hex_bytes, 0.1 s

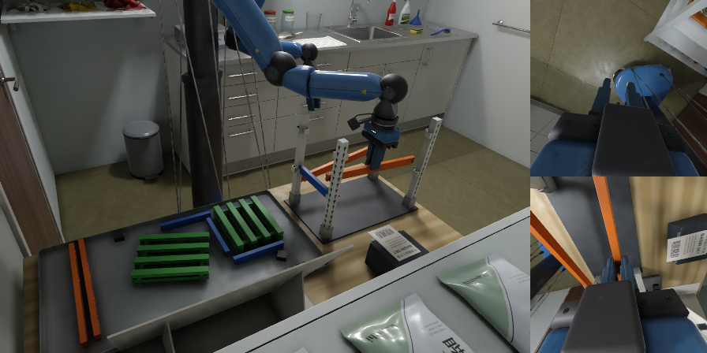R 337 540 892, 0 100 0, 40 0 -92, 12. L 241 616 1466, 21 97 -15, -69 4 -72, 29. Base. Camera 730, 3 56 83, 100 -5 0

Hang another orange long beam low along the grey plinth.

806872818800800800FFF800800800800800800AFE800800800
